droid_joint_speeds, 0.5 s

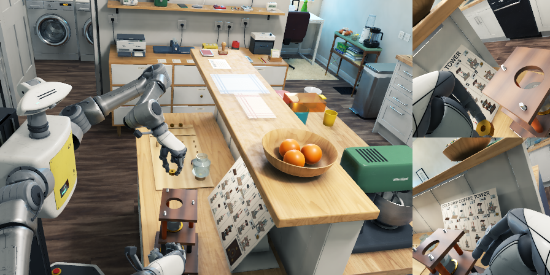R joints 20 69 3 88 -53 78 -169, 524 -361 1090, -29 82 -50, 94 33 0, 19, tips 16 33 134, 25 69 135, 6 68 135, -11 69 131. L joints 104 55 -73 135 76 -78 87, 516 6 1100, -1 0 -100, -93 36 1, 9, tips 16 -33 134, 16 -69 135, 7 -48 68, -11 -46 60. Torso joints 641. Base. Camera 591 -1080 1888, 3 86 -50, 100 1 8

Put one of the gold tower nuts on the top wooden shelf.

[0.00, 0.00, 0.00, 0.01, 0.00, 0.00, 0.01, 0.81, 0.000, 0.000, 0.000, 0.000, 0.000, 0.000, 0.000, 0.000, 0.000, 0.000, 0.000, 0.000, 0.07, -0.32, -0.02, -0.14, -0.04, -0.08, 0.17, 1.00, 0.000, 0.000, 0.000, 0.000, 0.000, 0.000, 0.000, 0.000, 0.000, 0.000, 0.000, 0.000, 0.000, 0.000, 0.000, 0.000]
